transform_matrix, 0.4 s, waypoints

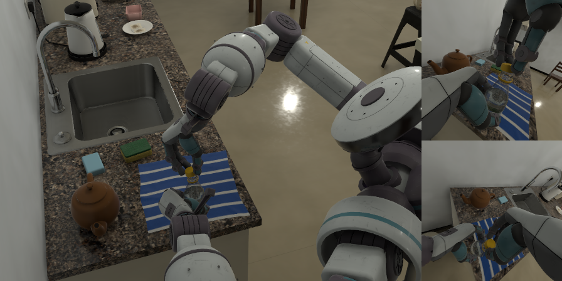R 573 167 237, -26 3 -96, 96 -10 -26, 22, tips 21 37 153, 34 79 155, 8 79 154. L 569 174 108, -4 -74 -68, -100 6 0, 52, tips 21 -21 153, 30 -95 154, 6 -93 155. Camera 76 917 1085, 38 -66 -65, -88 -47 -4
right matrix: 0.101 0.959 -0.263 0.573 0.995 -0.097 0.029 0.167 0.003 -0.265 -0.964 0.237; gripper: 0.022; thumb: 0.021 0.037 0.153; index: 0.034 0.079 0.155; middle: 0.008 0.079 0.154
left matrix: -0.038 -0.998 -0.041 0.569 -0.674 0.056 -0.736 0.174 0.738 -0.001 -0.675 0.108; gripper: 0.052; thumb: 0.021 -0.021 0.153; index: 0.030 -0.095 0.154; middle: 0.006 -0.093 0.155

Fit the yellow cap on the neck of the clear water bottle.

right matrix: 0.102 0.972 -0.212 0.566 0.995 -0.099 0.026 0.167 0.004 -0.213 -0.977 0.233; gripper: 0.007; thumb: 0.023 0.054 0.149; index: 0.032 0.069 0.152; middle: 0.008 0.072 0.152
left matrix: -0.039 -0.998 -0.041 0.569 -0.674 0.056 -0.737 0.174 0.738 -0.001 -0.675 0.108; gripper: 0.037; thumb: 0.021 -0.037 0.150; index: 0.030 -0.088 0.154; middle: 0.006 -0.085 0.153
